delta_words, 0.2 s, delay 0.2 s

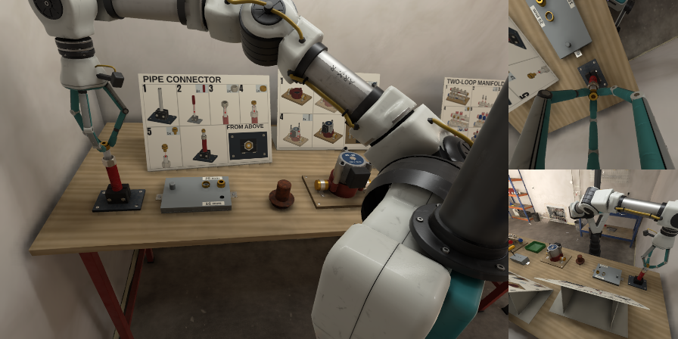R -324 363 541, 0 100 0, -75 0 -67, 14, tips 0 -14 197, 11 8 197, -11 7 197. Camera 547, 5 60 80, 100 -9 0

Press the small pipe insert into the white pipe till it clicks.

R down 9 near 1 open 43t500538482i452471469m548472469
